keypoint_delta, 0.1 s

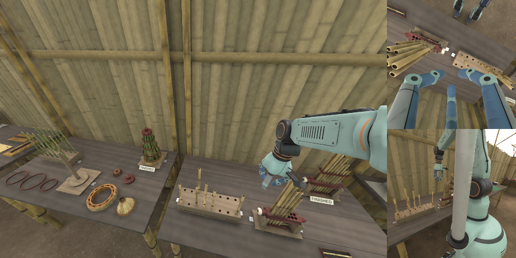R 306 477 321, 0 100 0, -96 0 29, 32, tips 0 -24 147, 21 12 147, -21 12 147. Base. Head 11 34. Camera 854, 0 56 83, 100 0 0

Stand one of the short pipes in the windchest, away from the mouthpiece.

R457526507495501502502500496t500500500i499500500m500500500
